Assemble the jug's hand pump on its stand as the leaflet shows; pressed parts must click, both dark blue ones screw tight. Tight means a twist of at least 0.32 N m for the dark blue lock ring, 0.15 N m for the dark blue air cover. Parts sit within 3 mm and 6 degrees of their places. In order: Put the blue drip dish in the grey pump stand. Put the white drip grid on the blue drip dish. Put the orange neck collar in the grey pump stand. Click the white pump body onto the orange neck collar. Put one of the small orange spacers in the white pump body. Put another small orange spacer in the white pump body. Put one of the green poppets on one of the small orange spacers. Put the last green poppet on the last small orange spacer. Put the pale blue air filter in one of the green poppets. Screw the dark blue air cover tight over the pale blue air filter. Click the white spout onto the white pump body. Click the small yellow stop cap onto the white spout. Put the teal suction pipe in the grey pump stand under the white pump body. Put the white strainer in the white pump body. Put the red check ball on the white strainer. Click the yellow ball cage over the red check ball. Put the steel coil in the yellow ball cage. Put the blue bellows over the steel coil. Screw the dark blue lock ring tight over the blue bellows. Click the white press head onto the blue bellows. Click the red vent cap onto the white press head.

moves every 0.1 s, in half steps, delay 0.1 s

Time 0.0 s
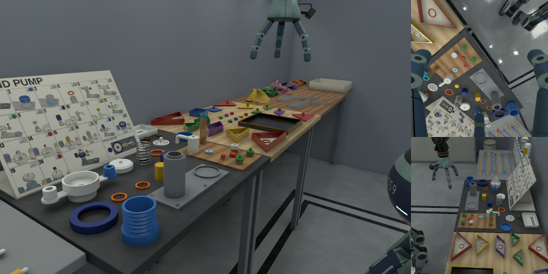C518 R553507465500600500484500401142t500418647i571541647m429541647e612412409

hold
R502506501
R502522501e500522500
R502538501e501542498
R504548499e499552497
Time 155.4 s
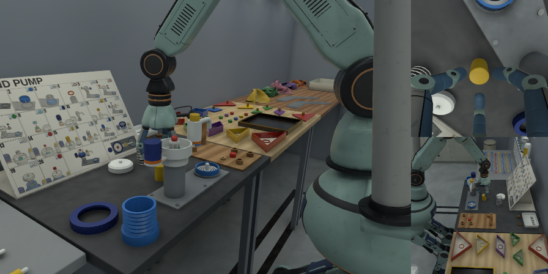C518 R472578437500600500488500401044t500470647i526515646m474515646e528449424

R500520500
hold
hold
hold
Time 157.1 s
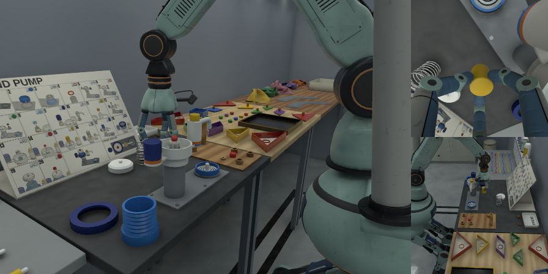C518 R472562437500600500481500402025t500482644i519510645m481512645e536442422

R500376500498526499500
R501376496501526498500
R504378487501526498500
R514386469500526500500i454476454
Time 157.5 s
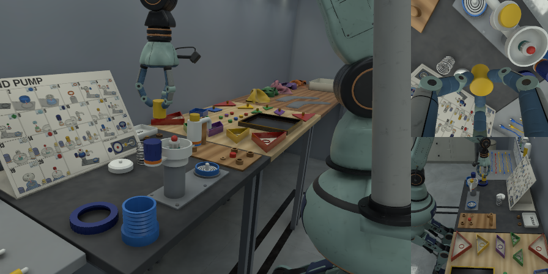C518 R473534436500600500461500408025t500482644i520510645m481512645e549434418

R525400449500526500500
R538430422498526499500
R545474407499526497500
R538536424501526498500
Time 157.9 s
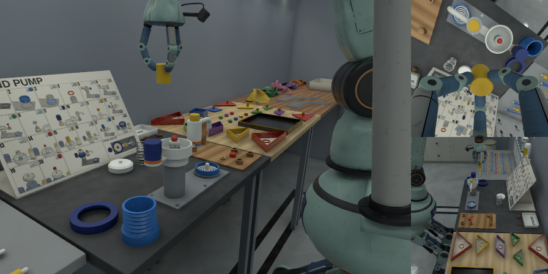C518 R478513425499600500444500417025t500482644i519510645m481512645e562429414

R523590451498526499500
R511612474498522499500
R505612491498516499500t500535474i454477454
R503582499500508500500
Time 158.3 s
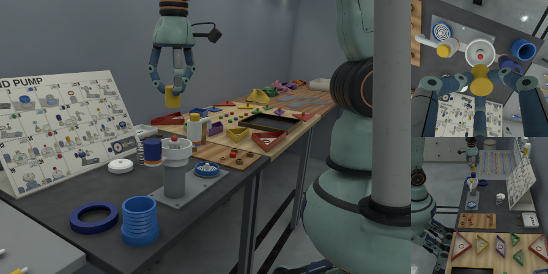C518 R484528413500600500429501430025t500482644i519510645m481512645e563429412

R502554501
R500528500499500502500
R500508500
hold
